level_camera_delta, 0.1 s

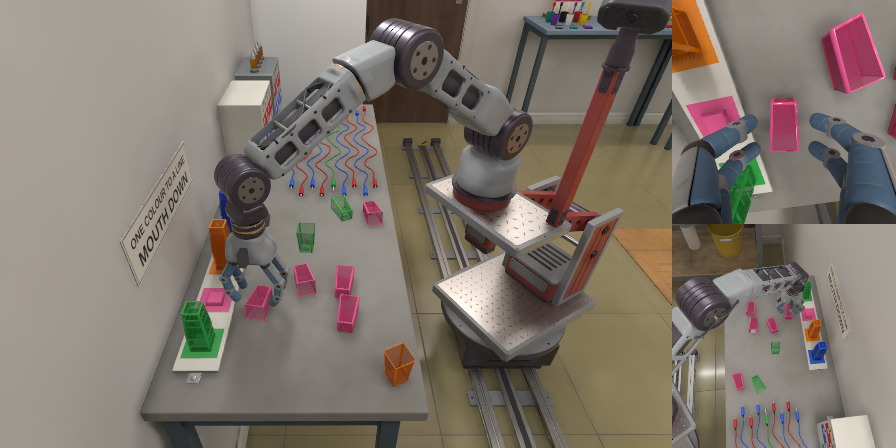R -159 627 595, 0 100 -6, 99 -1 -17, 57, tips 19 -37 147, 18 37 146, -18 37 147, -18 -37 147. Base. Camera 680, 0 61 79, 100 0 0

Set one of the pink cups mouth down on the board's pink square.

R503487507480499502501t500500500i500500500r500500500 B500500500
